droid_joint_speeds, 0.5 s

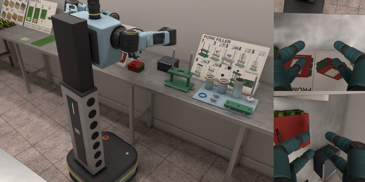R joints 82 13 -105 119 33 -88 103, 422 46 904, 66 11 -74, 73 13 67, 25, tips 18 -23 131, 19 18 131, -19 17 131, -19 -18 131. L joints 98 64 -110 118 105 -87 -30, 343 242 910, -34 -6 -94, -17 98 0, 50, tips 19 33 131, 19 -33 131, -19 -33 132, -19 33 131. Torso joints 686. Base. Camera -738 -1045 1639, 61 57 -55, 69 -73 0

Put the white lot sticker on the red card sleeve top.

[0.00, -0.01, 0.01, 0.00, 0.01, -0.01, 0.00, 0.81, 0.001, 0.010, 0.000, 0.000, 0.000, 0.000, 0.000, 0.000, 0.000, 0.000, 0.000, 0.000, 0.00, 0.00, 0.00, 0.00, 0.00, 0.00, -0.01, 0.55, 0.000, 0.000, 0.000, 0.000, 0.000, 0.000, 0.000, 0.000, 0.000, 0.000, 0.000, 0.000, 0.000, 0.000, 0.000, 0.000]
